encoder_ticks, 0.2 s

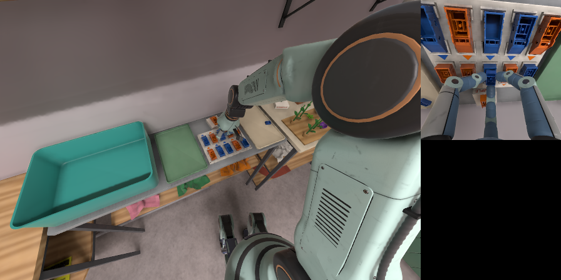R joints -11 15 111 10 33 -80, 456 124 47, 16 16 -97, 12 98 18, 19, tips 0 -17 146, 16 9 146, -14 8 146. Torso joints 174. Camera 50 206 592, 56 -3 -83, -6 -100 0
1923,2223,3311,2164,2419,1137,19,0,-17,146,16,9,146,-14,8,146,174

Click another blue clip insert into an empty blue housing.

1925,2226,3312,2166,2415,1134,4,0,-14,145,11,6,144,-10,6,144,174
